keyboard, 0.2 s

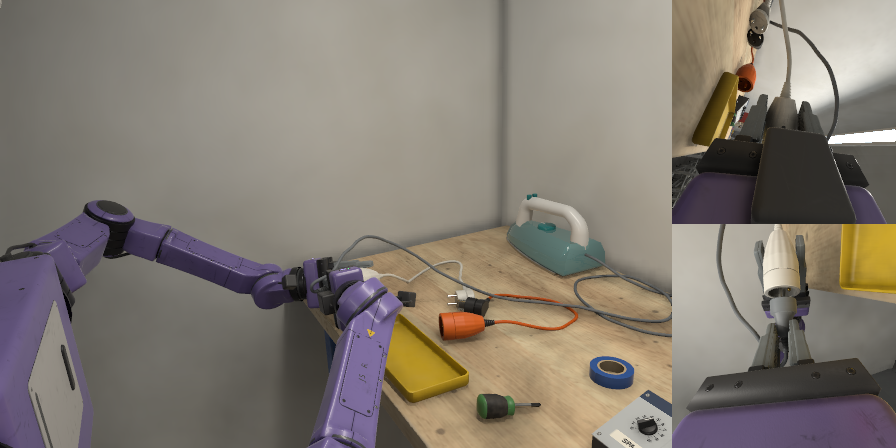R -41 409 889, -27 25 93, 9 97 -23, 17. L 24 436 985, 97 -9 -21, -3 -96 29, 45. Camera 529, -3 31 95, 100 9 0

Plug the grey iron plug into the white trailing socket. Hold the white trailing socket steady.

R> d3 f2 w4 x17 L> x10
